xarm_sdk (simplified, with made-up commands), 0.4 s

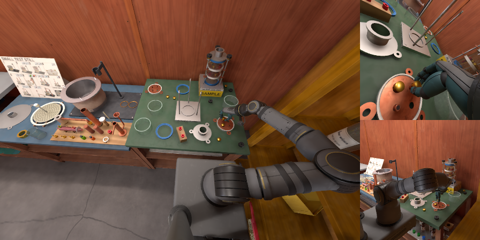R 440 -86 42, 0 0 -100, 67 74 0, 15, tips 13 25 104, 18 51 105, 3 53 105. Base. Camera 9 162 667, 54 3 -84, 6 -100 0
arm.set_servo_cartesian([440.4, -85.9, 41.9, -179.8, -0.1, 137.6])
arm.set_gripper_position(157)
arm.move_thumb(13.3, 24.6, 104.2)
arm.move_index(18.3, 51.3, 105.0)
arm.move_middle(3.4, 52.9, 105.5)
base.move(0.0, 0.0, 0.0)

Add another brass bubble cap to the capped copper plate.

arm.set_servo_cartesian([441.6, -84.0, 23.7, -179.8, -0.1, 137.6])
arm.set_gripper_position(5)
arm.move_thumb(13.8, 33.5, 101.8)
arm.move_index(17.8, 45.9, 103.2)
arm.move_middle(3.1, 48.7, 104.3)
base.move(0.1, 0.0, 0.0)
